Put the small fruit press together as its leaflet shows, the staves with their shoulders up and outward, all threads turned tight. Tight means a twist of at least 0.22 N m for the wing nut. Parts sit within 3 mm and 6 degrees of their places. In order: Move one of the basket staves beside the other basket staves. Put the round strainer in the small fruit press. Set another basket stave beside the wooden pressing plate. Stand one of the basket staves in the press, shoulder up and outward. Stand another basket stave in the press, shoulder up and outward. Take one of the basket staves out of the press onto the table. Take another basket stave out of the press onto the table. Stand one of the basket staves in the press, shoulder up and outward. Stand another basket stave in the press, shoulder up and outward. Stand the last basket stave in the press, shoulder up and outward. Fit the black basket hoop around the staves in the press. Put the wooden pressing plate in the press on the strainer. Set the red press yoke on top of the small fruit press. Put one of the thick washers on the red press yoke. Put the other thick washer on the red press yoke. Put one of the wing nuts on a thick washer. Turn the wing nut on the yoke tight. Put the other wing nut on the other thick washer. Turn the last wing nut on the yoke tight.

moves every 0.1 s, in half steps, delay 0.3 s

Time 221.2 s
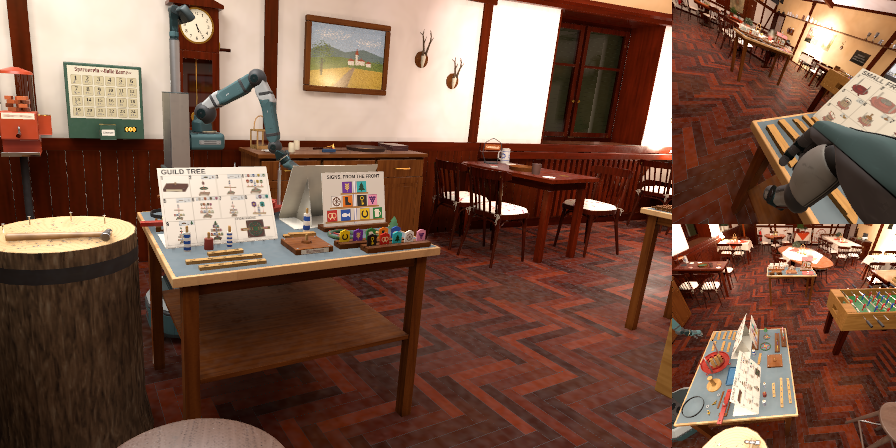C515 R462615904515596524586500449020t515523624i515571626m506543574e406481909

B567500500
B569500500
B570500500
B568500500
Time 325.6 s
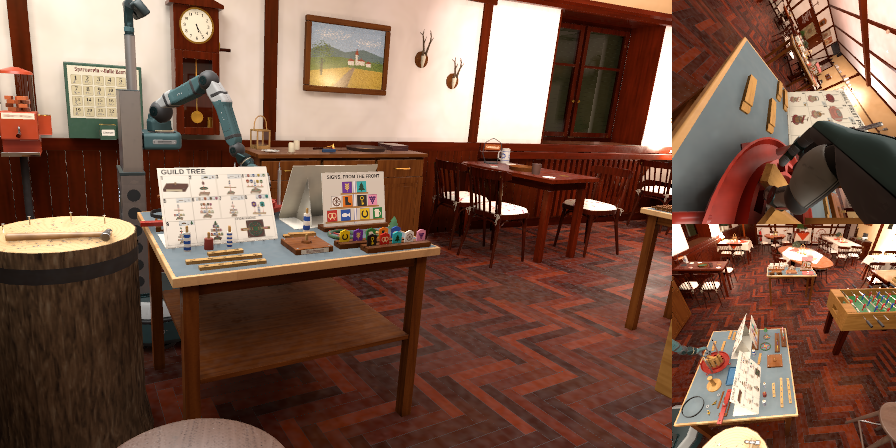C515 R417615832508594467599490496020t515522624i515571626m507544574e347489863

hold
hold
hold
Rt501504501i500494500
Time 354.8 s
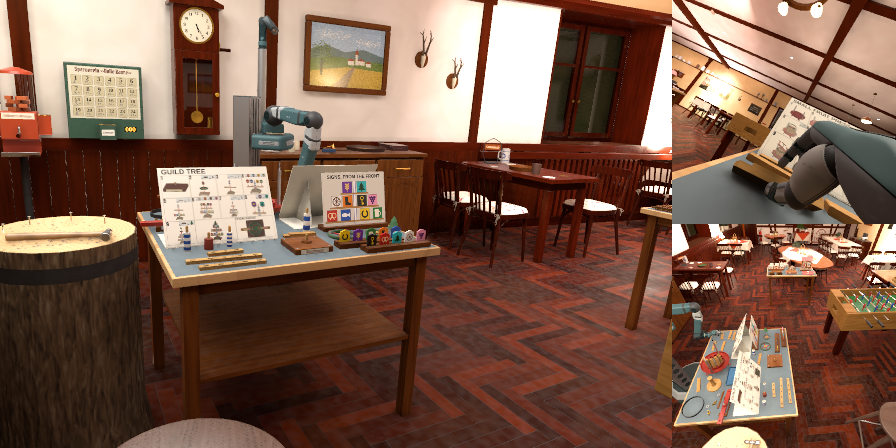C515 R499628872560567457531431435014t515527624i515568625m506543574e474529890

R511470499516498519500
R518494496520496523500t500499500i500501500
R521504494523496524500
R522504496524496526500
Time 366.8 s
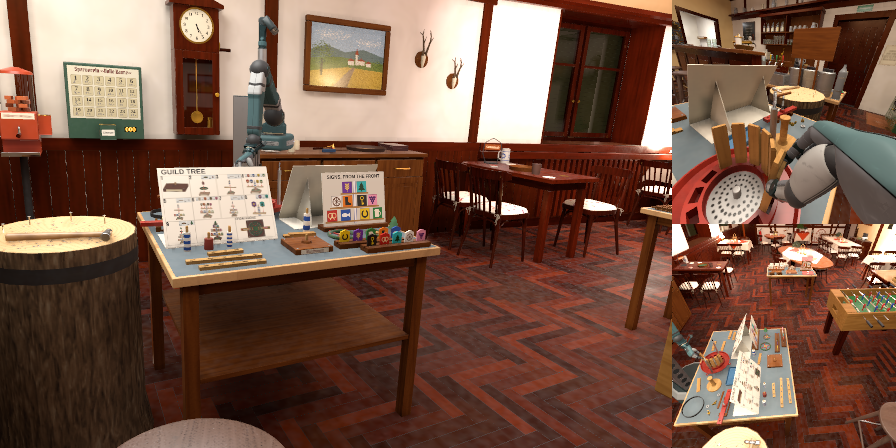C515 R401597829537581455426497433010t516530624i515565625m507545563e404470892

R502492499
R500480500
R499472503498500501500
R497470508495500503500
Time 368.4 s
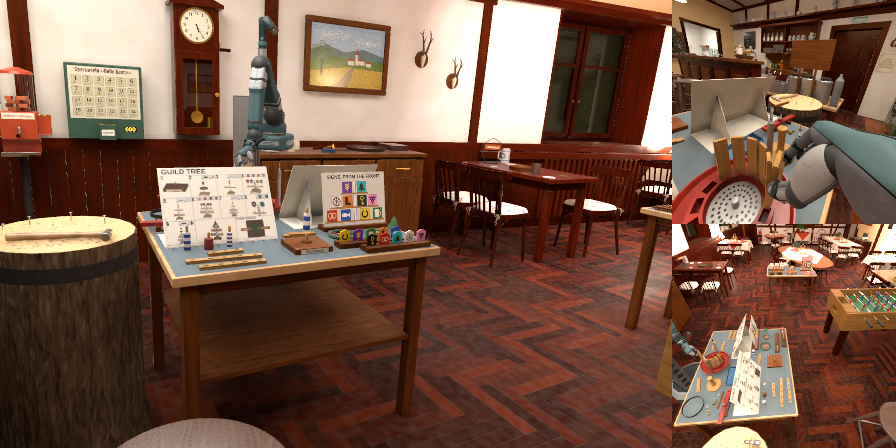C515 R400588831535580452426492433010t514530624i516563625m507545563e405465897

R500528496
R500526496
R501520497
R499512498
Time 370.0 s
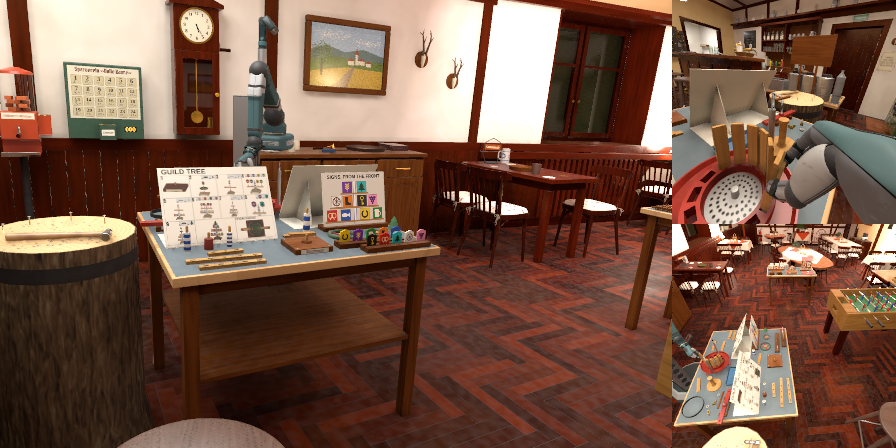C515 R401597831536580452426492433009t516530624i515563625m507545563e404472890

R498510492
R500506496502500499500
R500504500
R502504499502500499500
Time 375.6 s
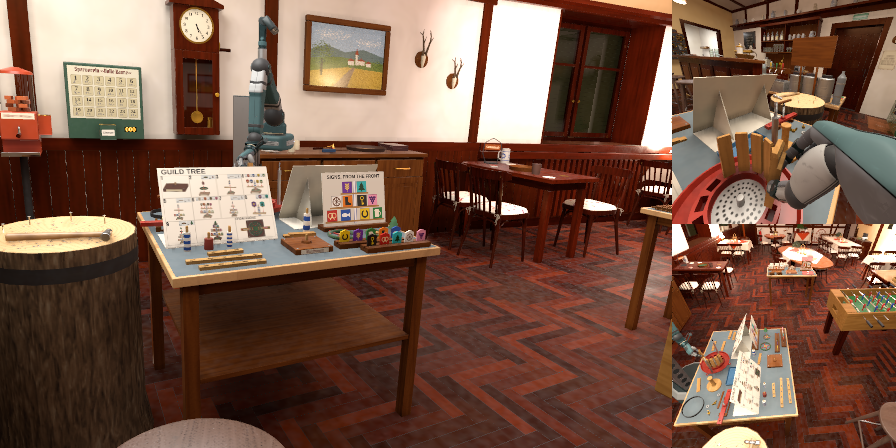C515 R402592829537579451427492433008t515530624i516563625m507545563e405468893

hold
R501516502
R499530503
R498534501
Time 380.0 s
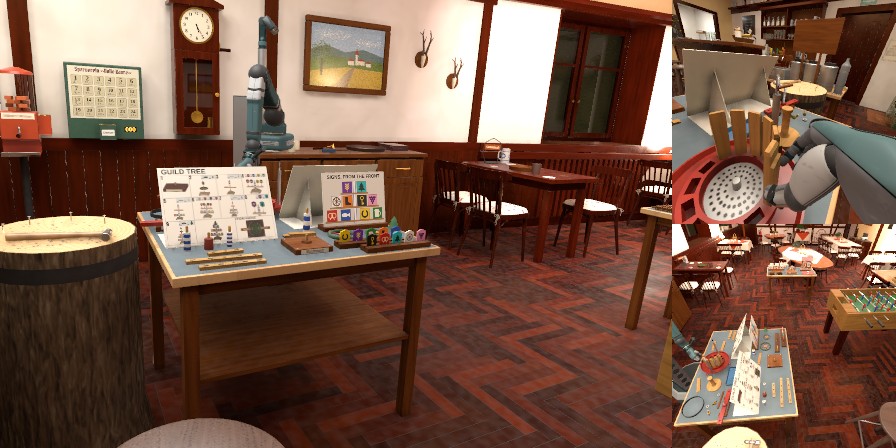C515 R401604828538582458426499433019t515523625i515571626m507543574e403475888

R506424508504494504500
R522430509505488506500
R554468520506480508500
R584508530507472510500
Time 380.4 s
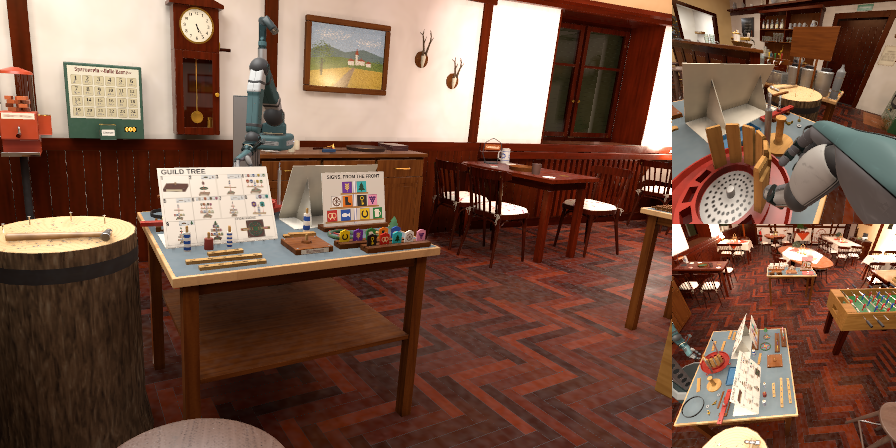C515 R399590831536583458426497433019t515523625i515571626m507543574e405463900

R596530535508466512500
R594536541505466511500
R593540548504468509500
R592542551504466509500
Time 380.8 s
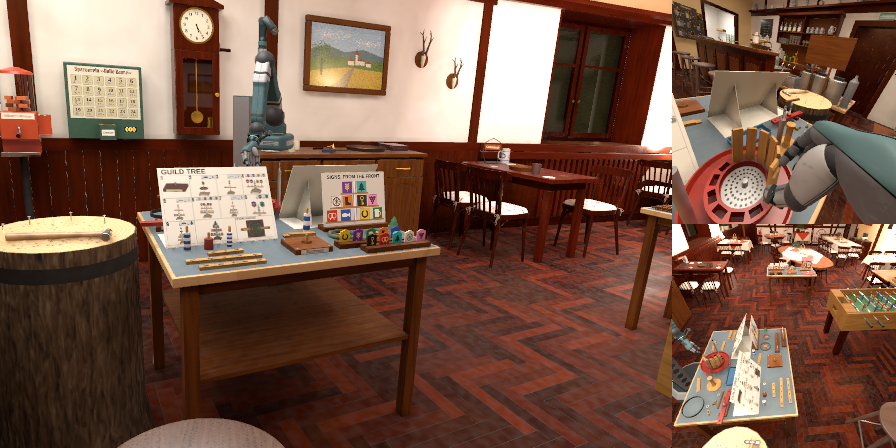C515 R411586837536588468439496421019t515523625i515571626m507543574e412459904

R592542546505464511500
R589542541505464511500
R589544527505464511500
R589544509504464512500
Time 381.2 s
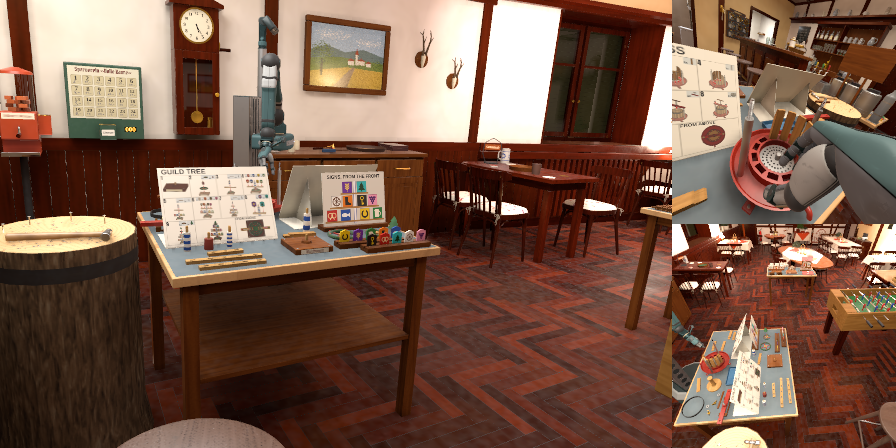C515 R429595848534592480460494408019t515523625i515571626m507543574e420463898

R592542488504464512500
R595540471504466512500
R598538458503468510500
R599534451501470511500
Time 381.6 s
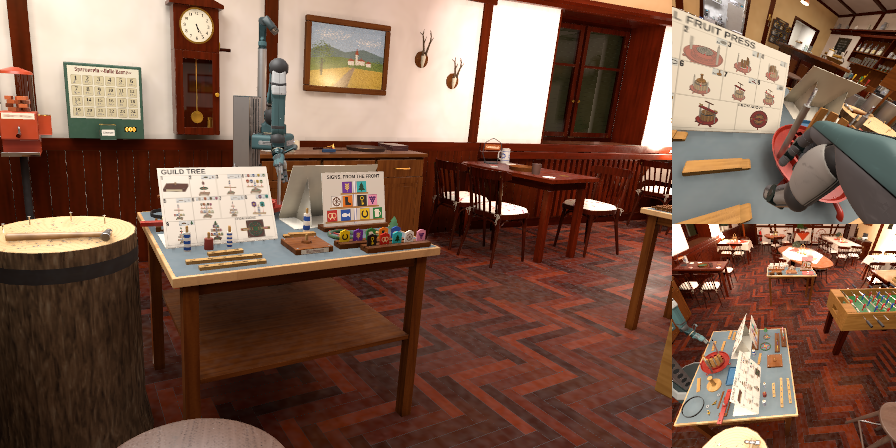C515 R447604853530595491487495401019t515523625i515571626m507543574e432470893

R598532450501470511500
R600532453501472511500
R601532457500472509500
R603532460500472509500
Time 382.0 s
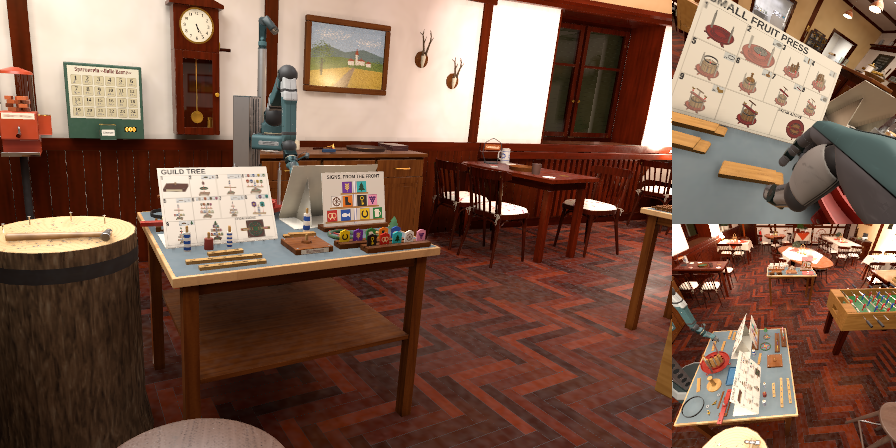C515 R467612844522597499511496401019t515523625i515571626m507543574e443478890

R602530467500474509500
R600528473499474507500
R582522480499478507500
R560516486498486505500
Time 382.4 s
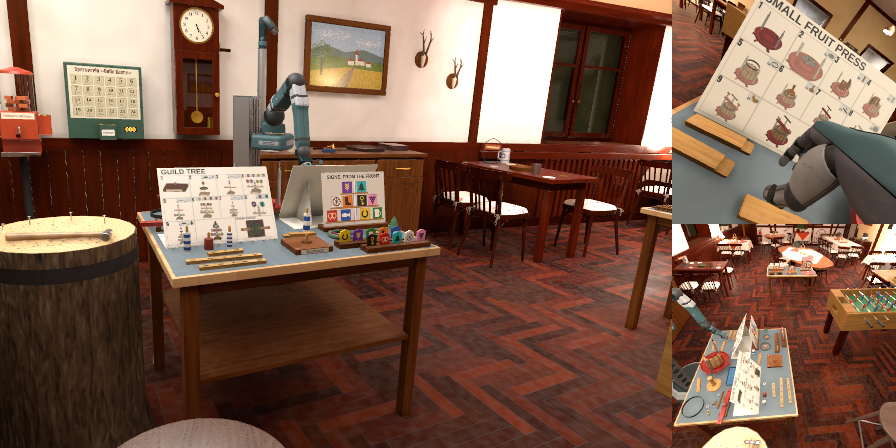C515 R488620836514599504532499405019t515523625i515571626m507543574e454488888

R537510493498492501500
R521506497498496501500
R511504499
R506500499500498500500
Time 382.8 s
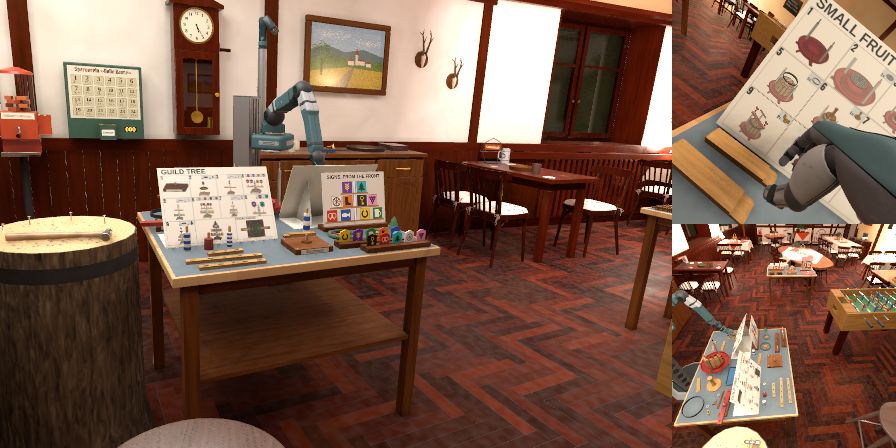C515 R504624832509600505545500410019t515523625i515571626m507543574e460495888

hold
hold
hold
R499518498
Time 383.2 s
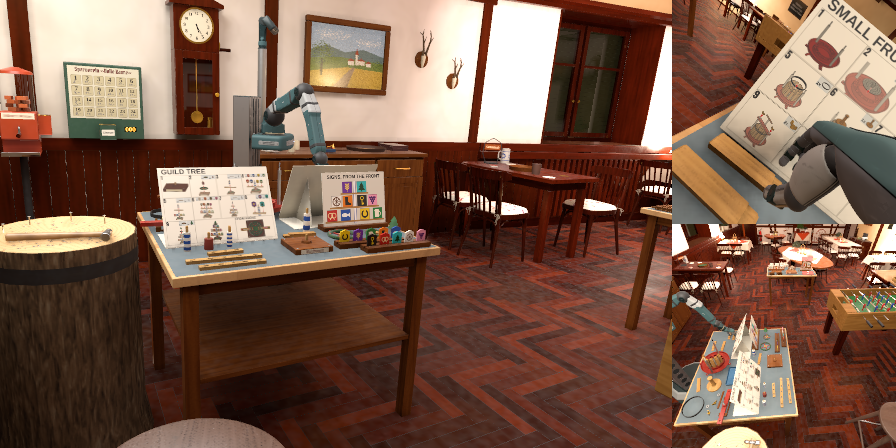C515 R506625832508600505546500411019t515523625i515571626m507543574e461495888

R497538499
R497544499498498501500
R497536499
R498520501500500500500
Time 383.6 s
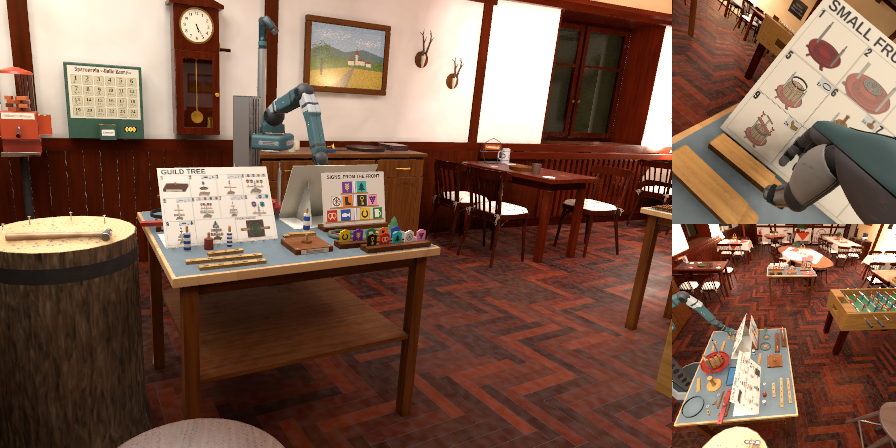C515 R506627832508600504546500411019t515523625i515571626m507543574e462499887

hold
R500502500
Rt500506500i500494500
hold
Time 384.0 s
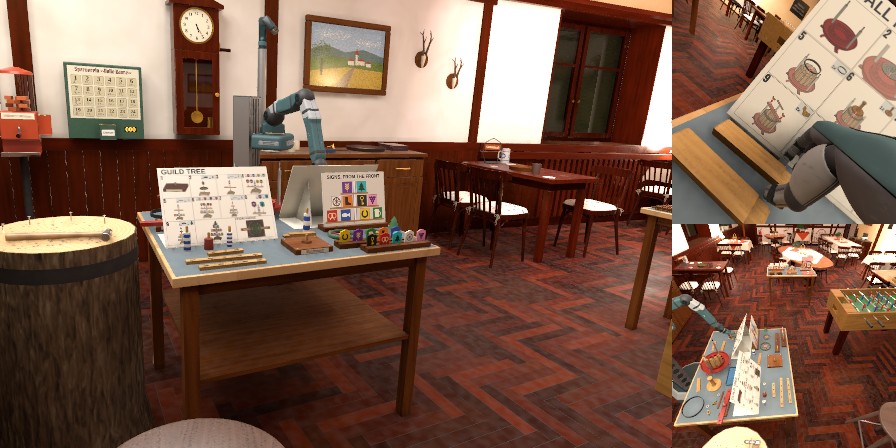C515 R505633832508600504547500412018t515523625i515569626m507543574e462503886

Ri500494500
Ri500495500
Rt500503499i500495499m500500499
R501502502m500500498
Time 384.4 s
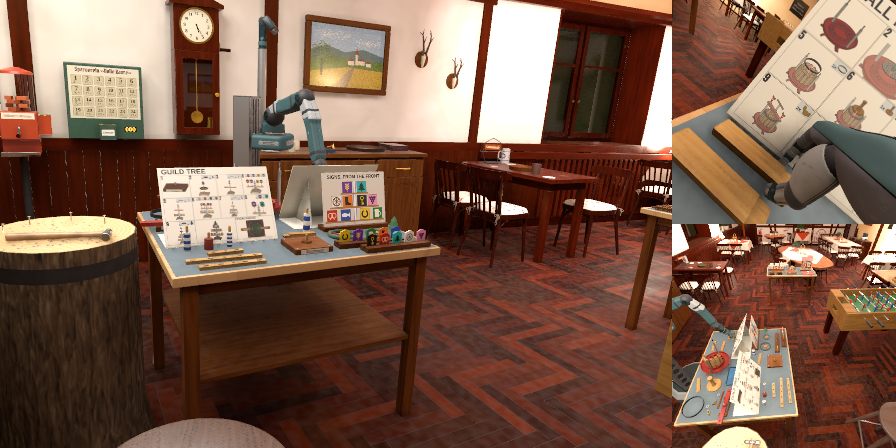C515 R505633832508600504547500412012t515527625i515566626m507543574e462503886

R501500502m500500497
R501492502i501497499
R503482501
R506466504
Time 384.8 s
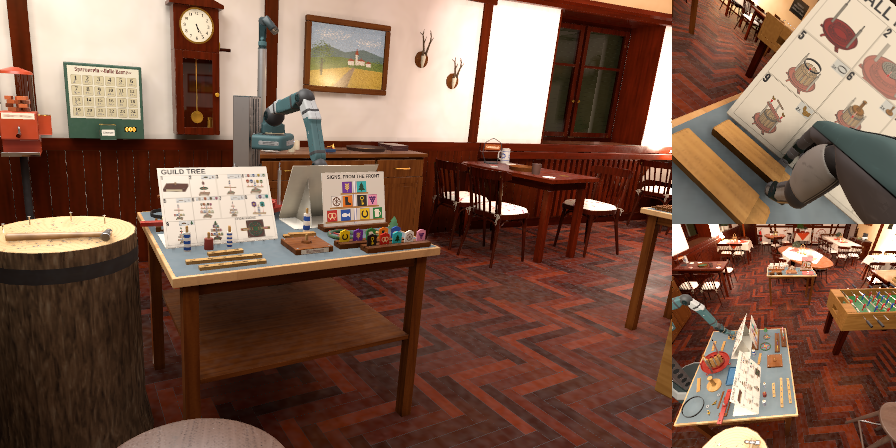C515 R505633832508600504547500412012t515527625i515565626m507543573e462503886

R512454505502500499500
R517448507501500497500
R523448511501500497500
R529450514503500496500
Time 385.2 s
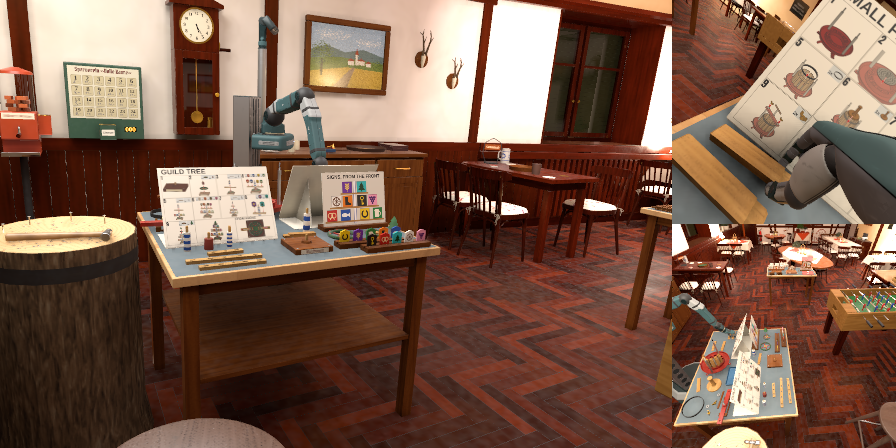C515 R506628832508600504547500412012t515527624i515565626m507543571e462497888

R536454518503500496500
R540460523504500494500
R544466521504500494500
R549472523504500494500
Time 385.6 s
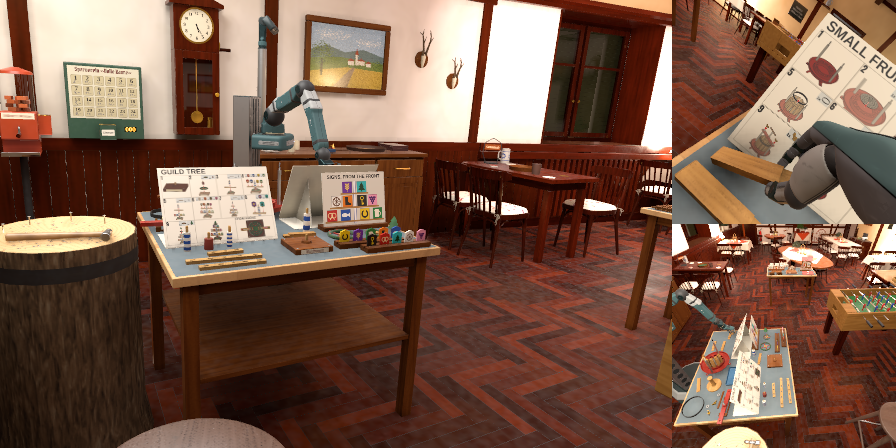C515 R512617835511599506547500412012t515527624i515565626m507543571e462489893

R550480524504500494500
R552486528503500492500
R552492528503500492500
R545498523504500494500
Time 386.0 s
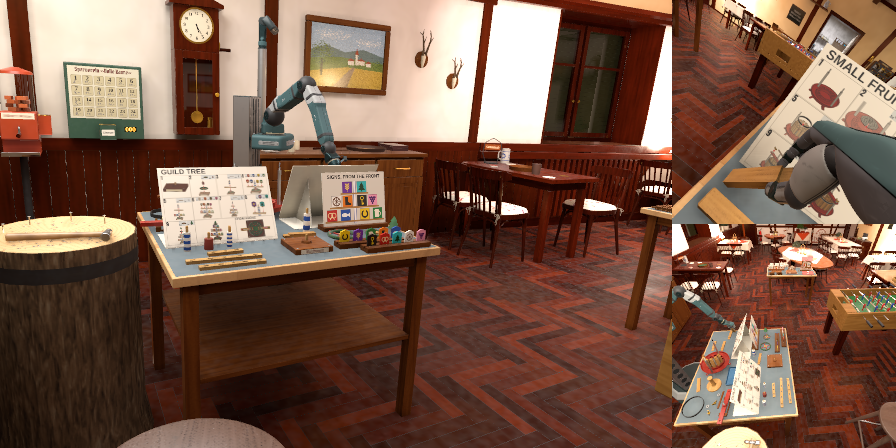C515 R521610840515599508547500412012t515527624i515565626m507543571e465486897

R533504517503500496500
R518504509
hold
hold
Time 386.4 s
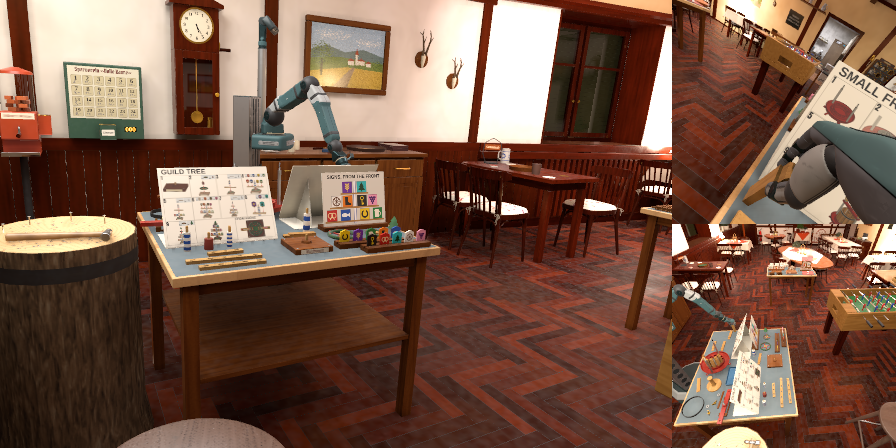C515 R531609845520598510547500412012t515527624i516565626m507543571e469487900

hold
R488480495499504498500t501508498i500493498m500500499
R471458487499508498500t502515496i502486496m500500498
R442456473498514496500t502521494i503480493m500500497
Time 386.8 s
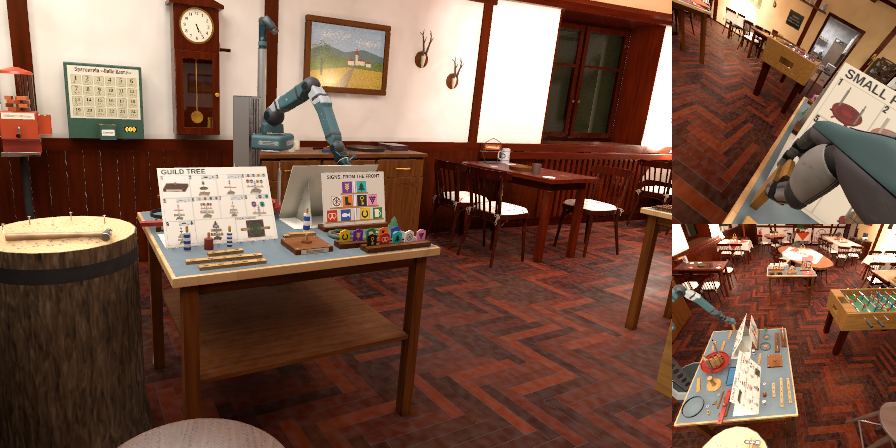C515 R532609846520597511547500412012t515527624i516565626m507543571e469487900

R416466461498520496500m500500497
R403472457498522496500m500500497
R399474458497524495500m500500497
R399474463497524495500m500500497
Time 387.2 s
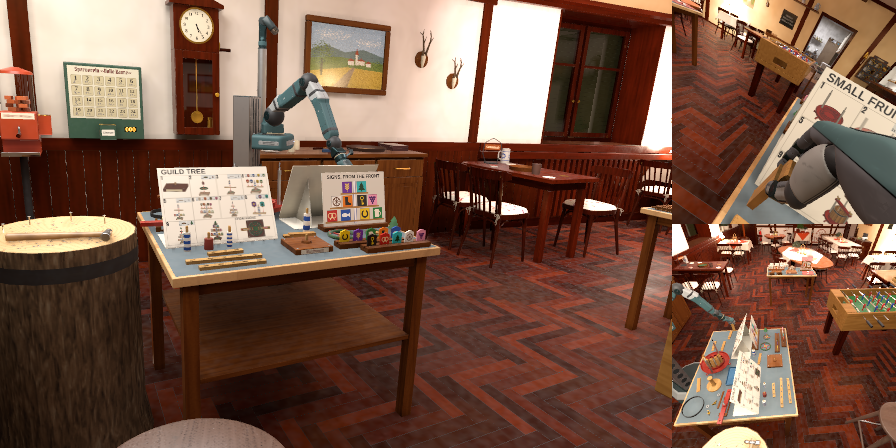C515 R524602842523597509540498408010t516529624i515564625m507543569e462480900

R398472465497524495500
R396472465497524495500m500501498
R394470465497524495500
R395468463497524495500
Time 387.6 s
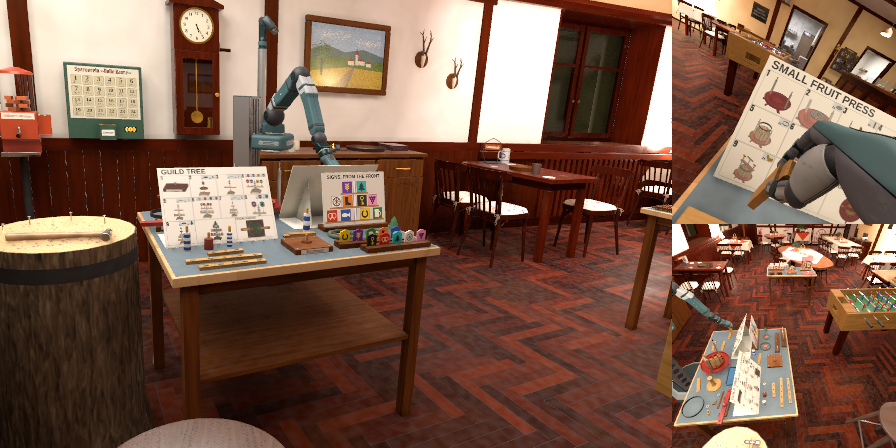C515 R503596833528596503523496403010t516529624i515564625m507544565e451473898

R396468462496524496500
R399466458496524496500m500501499
R400464456496524496500
R404464454496524496500
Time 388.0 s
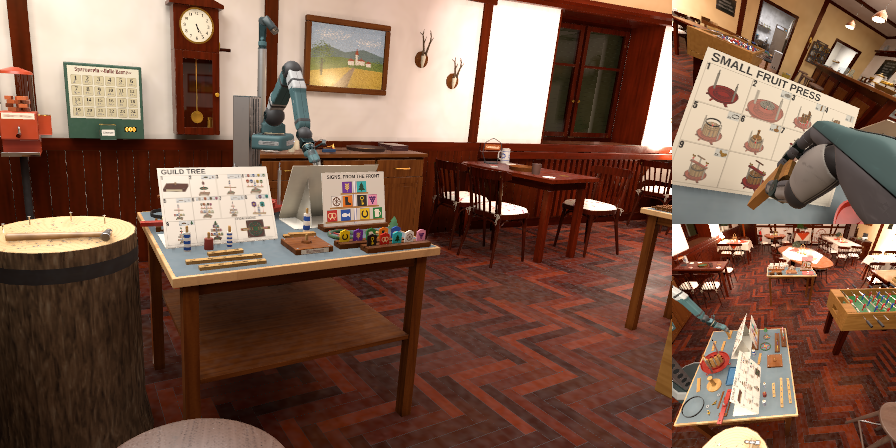C515 R482589825532594495505493400010t516529624i515564625m507544564e440467898

R404464454496524496500
R405462451496524496500
R403462452496524496500
R402462455496522496500
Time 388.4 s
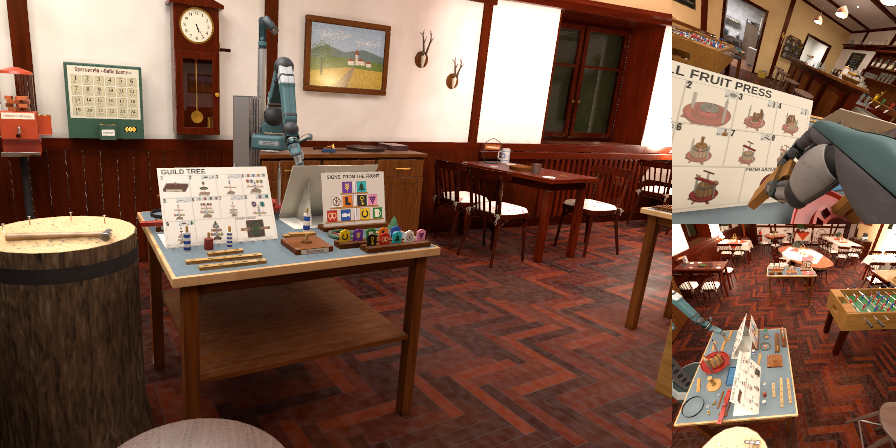C515 R462582815534593486486490401011t516529624i515564625m507545563e430464899

R402462459494522496500
R402462464494522496500
R399464467494522496500
R396464471495522498500
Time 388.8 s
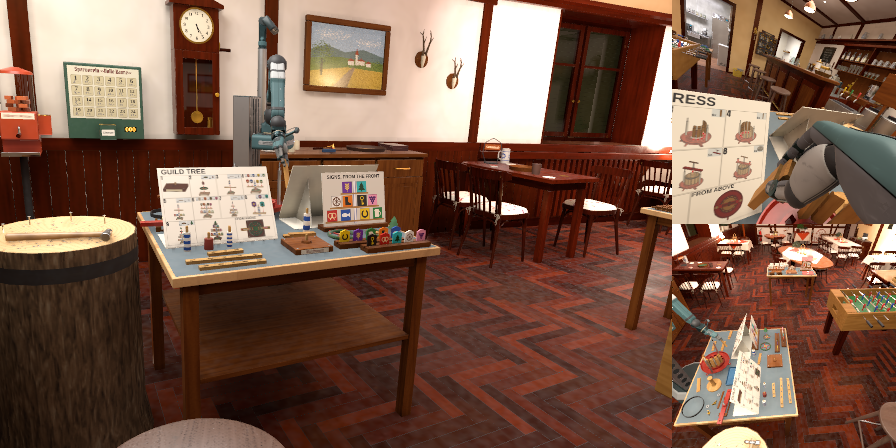C515 R442573804535591477469487406011t516529624i515564625m507545563e422462900

R396464475495522498500
R396464480494522496500
R395464482494522496500
R393464486495520498500
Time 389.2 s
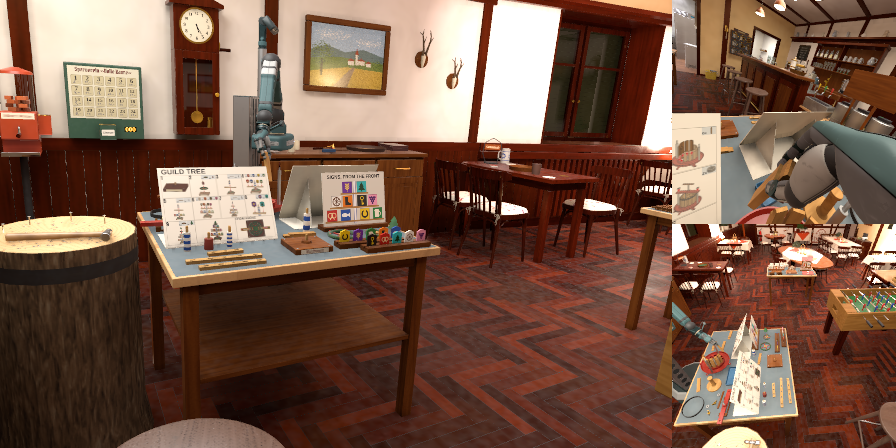C515 R421566796533589468454485412011t516529624i515564625m507545563e414461901

R393464490495520498500
R393466495495520498500
R394466497495520498500
R404468500495518498500
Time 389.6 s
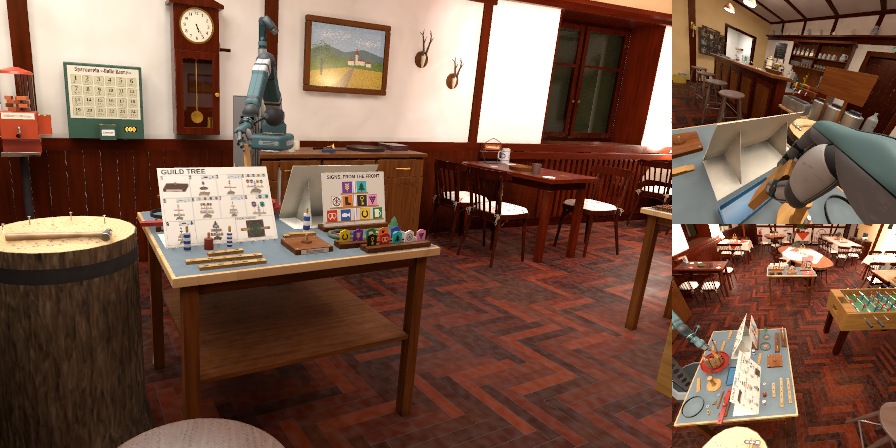C515 R399558792529587459441483421011t516529624i515564625m507545563e407460903

R419474502495516498500
R450484502
hold
hold
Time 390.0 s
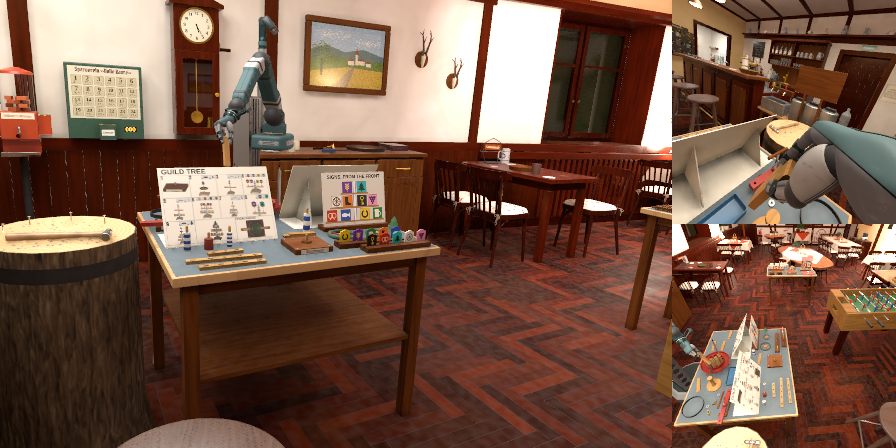C515 R378551790525584452430481431011t516529624i515564625m507545563e402460905

R496502502498500501500
hold
R498500501
hold
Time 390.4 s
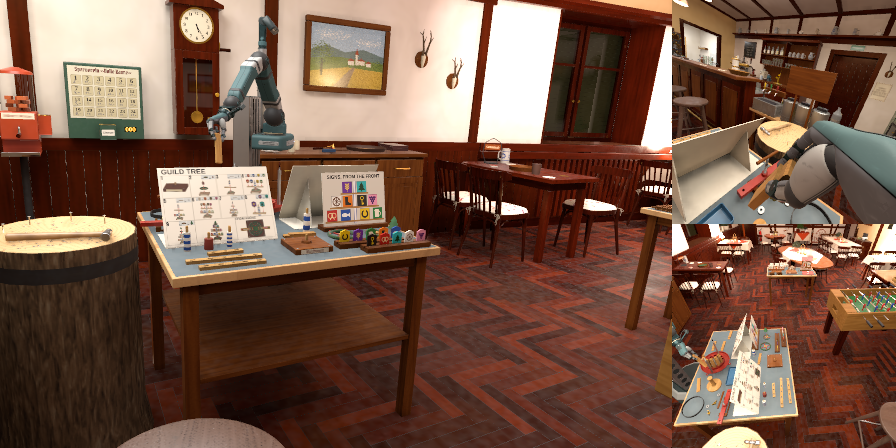C515 R374549790523584451428481433011t516529624i515564625m507545563e401460905

B500500506
B500500519
R503500501 B500500533
R504500500 B500500546
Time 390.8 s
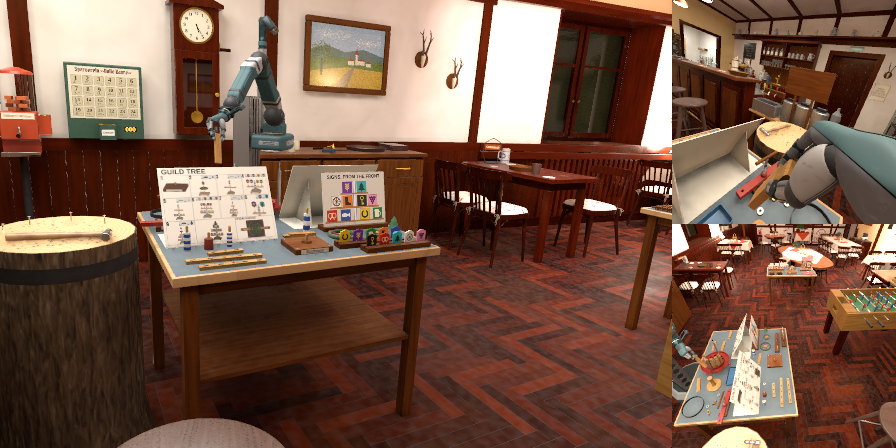C515 R374550791523584450428480434011t516529624i515564625m507545563e401460905

B500500556
B500500565
R500498500 B500500572
R503498501 B500500576
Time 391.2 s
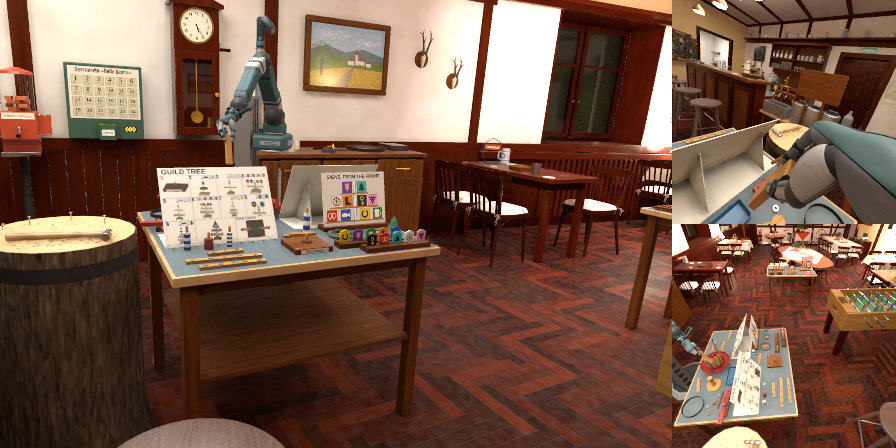C515 R392550789529584453436480426011t516529624i515564625m507545563e408460905

B500500575
B500500574
B500500570
R500500500 B500500563
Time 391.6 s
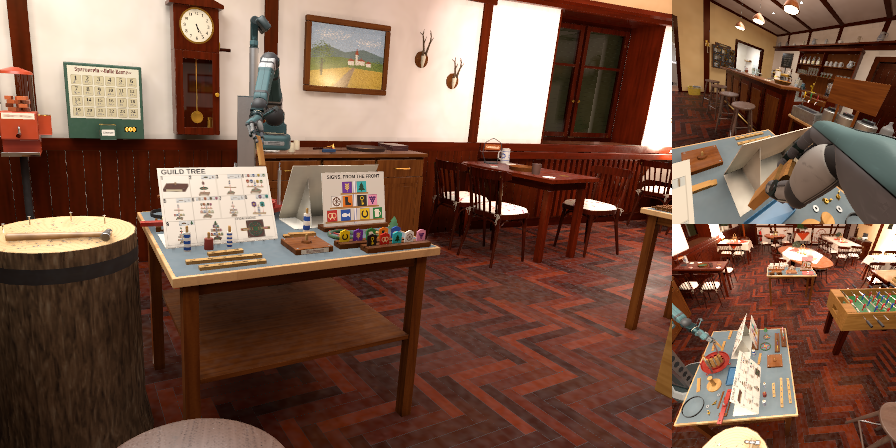C515 R429549791538584460453480414011t516529624i515564625m507545563e419459908

B500500554
R500500500 B500500544
B500500531
R497500499 B500500517
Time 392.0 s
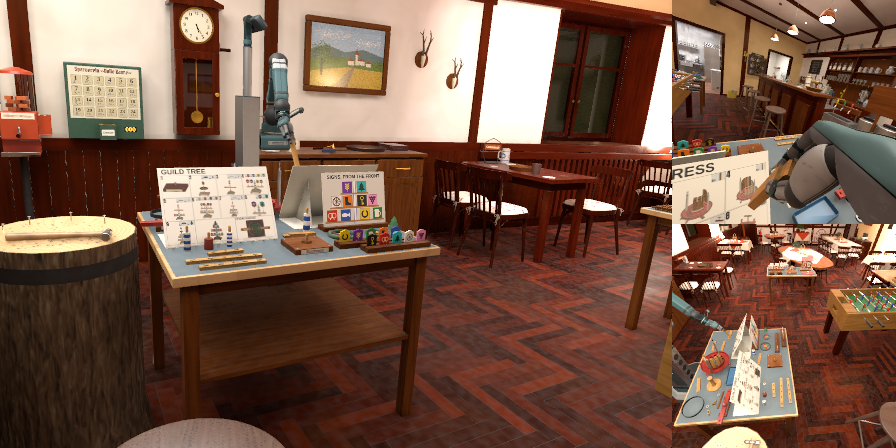C515 R461549799545584469471480406011t516529624i515564625m507545563e427459912

B502500505
B511500500
B523500499
B536500499
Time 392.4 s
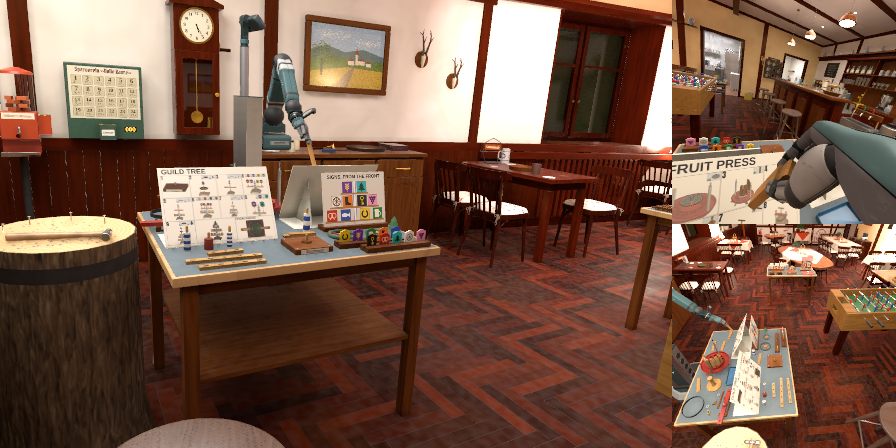C515 R473550805547584472479480404011t516529624i515564625m507545563e430460914

B547500499
B555500499
B560500499
B563500499
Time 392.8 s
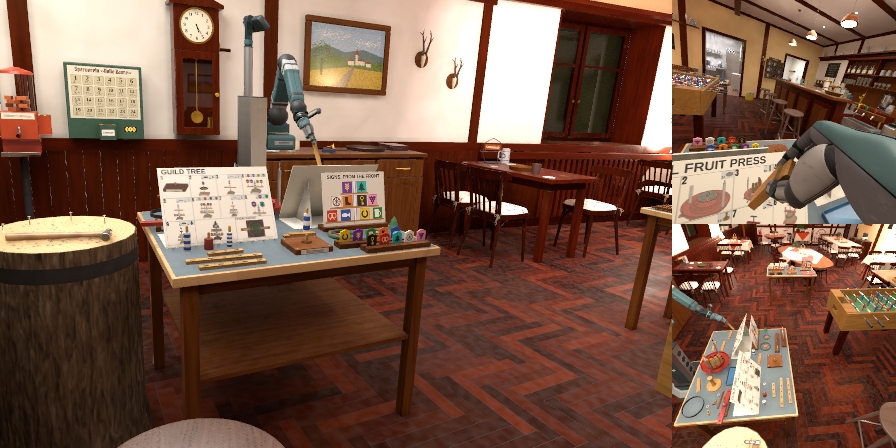C515 R483550810548584472479480404011t516529624i515564625m507545563e443460920

B564500499
B561500499
B554500499
B546500500
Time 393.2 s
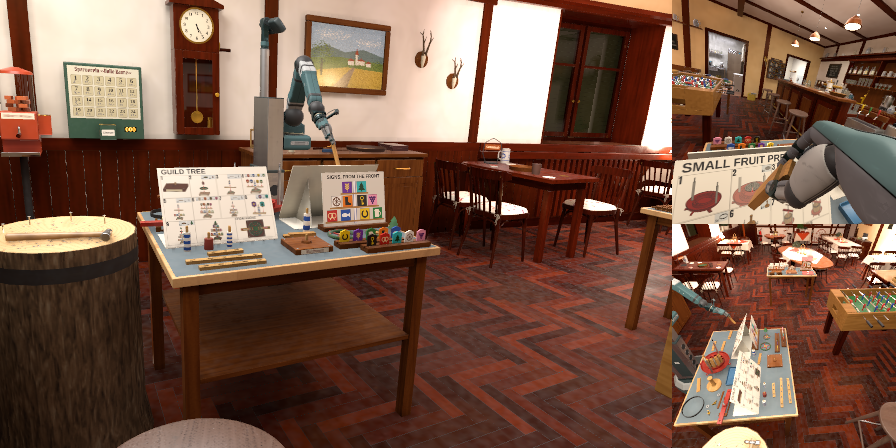C515 R506550822547584472479480404011t516529624i515564625m507545563e466460933

B536500500
B523500500
B510500499
B502500494
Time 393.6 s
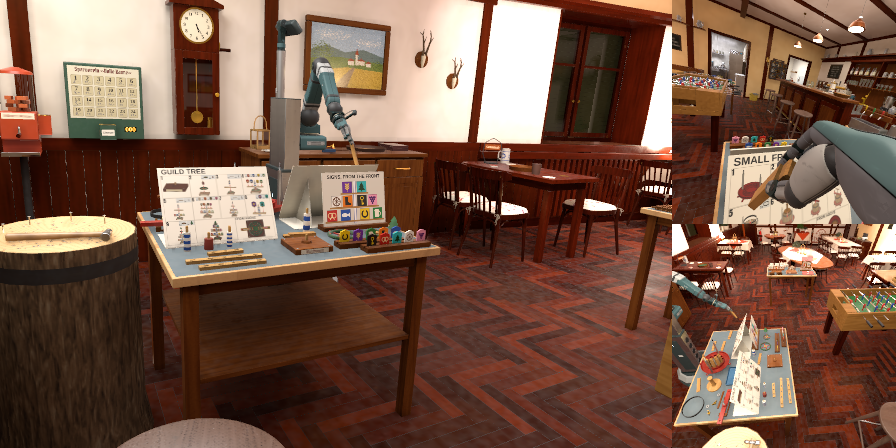C515 R525550832547584472478480404011t516529624i515564625m507545563e484460942

B499500483
B499500469
R500500500 B500500456
B500500445
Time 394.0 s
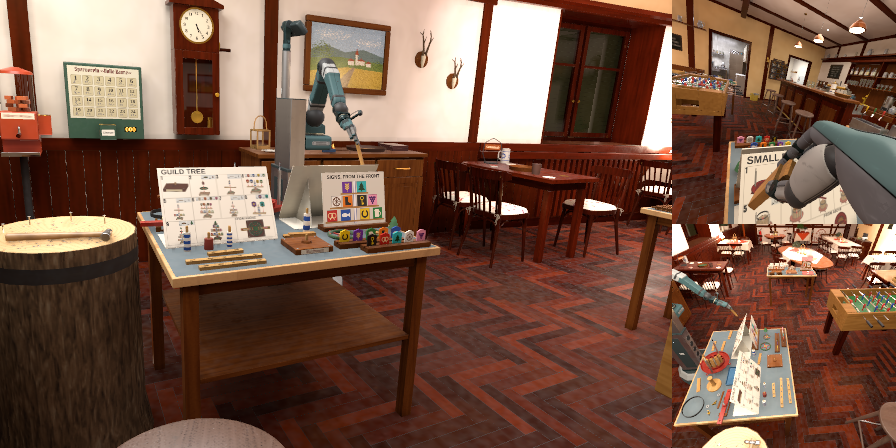C515 R527550833547584472477480405011t516529624i515564625m507545563e485460943

R497500499 B500500436
B500500429
R498498501 B500500426
B500500424
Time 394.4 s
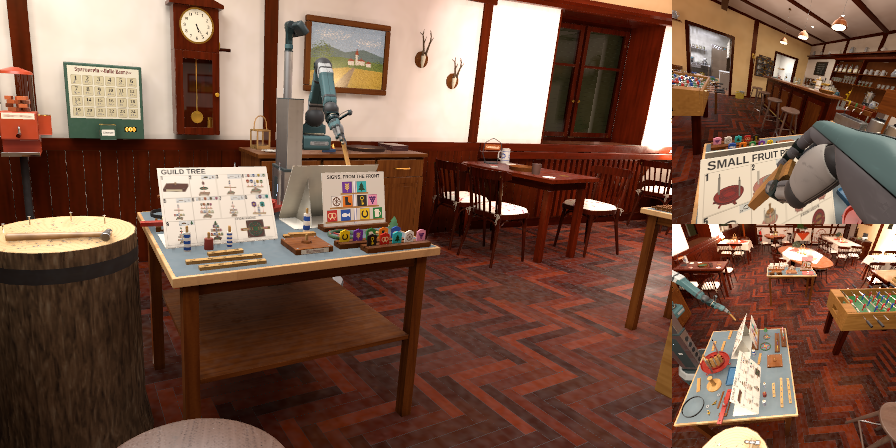C515 R505550825542584465464480409011t516529624i515564625m507545563e478460939

B500500425
R500500500 B500500429
R500500500500500500500 B500500436
R500500500 B500500444
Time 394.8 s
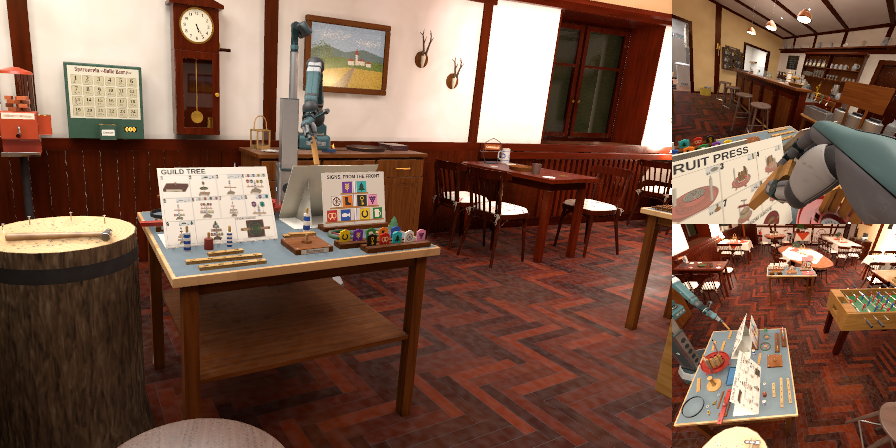C515 R468549818533584457445480419011t516529624i515564625m507545563e467459936

B500500454
B500500467
R502500499 B500500480
hold
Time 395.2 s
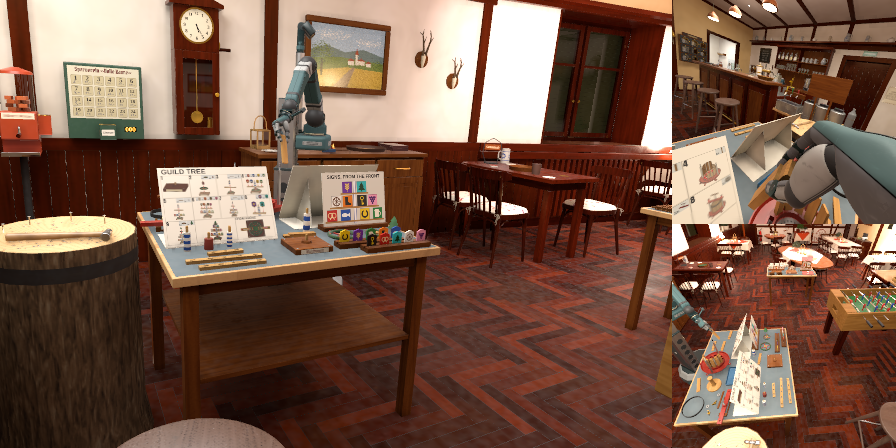C515 R437549819525584451431480431011t516529624i515564625m507545563e459460935

R503500501
hold
hold
hold
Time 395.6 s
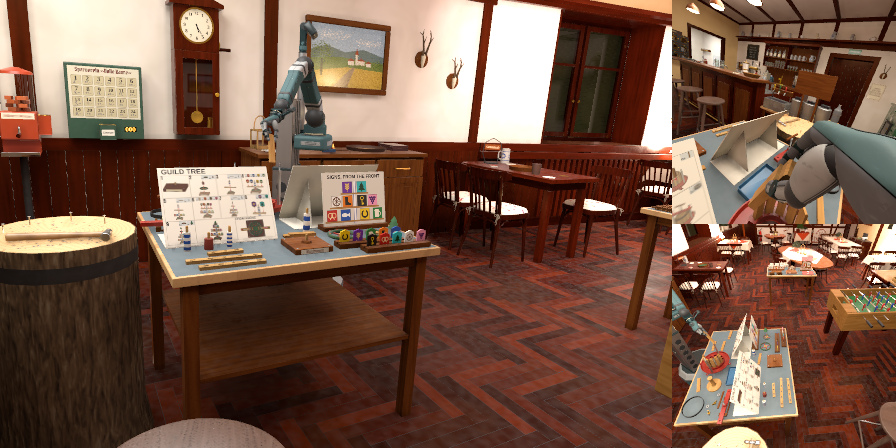C515 R429550820523584450427480434011t516529624i515564625m507545563e457460934

R494528496
R486556494501500502500
R482574491504500503500
R480576492
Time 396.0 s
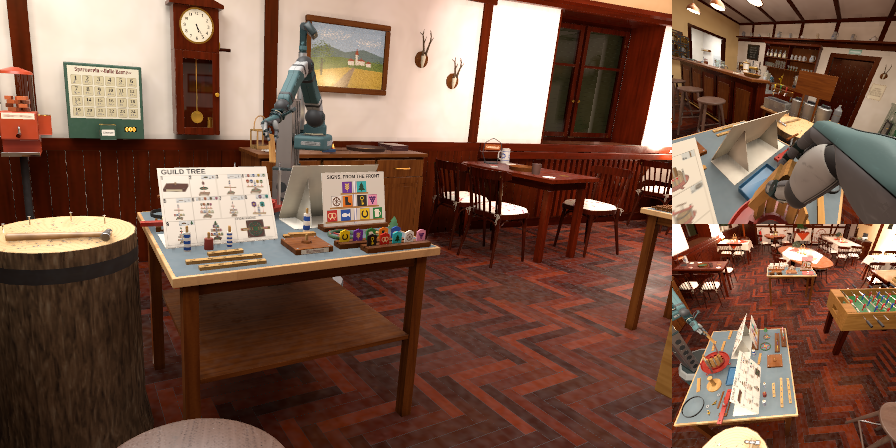C515 R429550821523584450427480434011t516529624i515564625m507545563e457461933

R480576492502500504500
R479576493502500504500
R479576493
R479576493503502501500
